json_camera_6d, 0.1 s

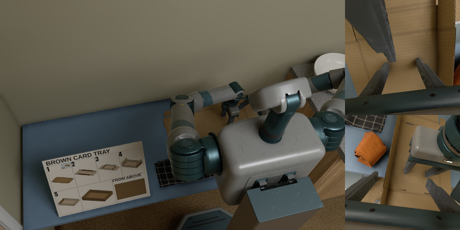R 361 31 1788, -58 50 64, -24 -86 46, 128. L 292 30 1867, -4 57 82, 25 80 -55, 71. Base. Camera 1550, 4 -57 -82
{"right": {"position": [0.361, 0.031, 1.788], "rotation": [-0.775, -0.115, -0.621, -0.240, -0.856, 0.458], "gripper": 0.128}, "left": {"position": [0.292, 0.030, 1.867], "rotation": [0.968, -0.183, 0.172, 0.248, 0.799, -0.548], "gripper": 0.071}, "base": [0.000, 0.000, 0.000]}

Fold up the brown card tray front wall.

{"right": {"position": [0.361, 0.031, 1.787], "rotation": [-0.776, -0.115, -0.620, -0.240, -0.856, 0.458], "gripper": 0.128}, "left": {"position": [0.291, 0.027, 1.862], "rotation": [0.968, -0.184, 0.171, 0.249, 0.800, -0.546], "gripper": 0.071}, "base": [0.000, 0.000, 0.000]}
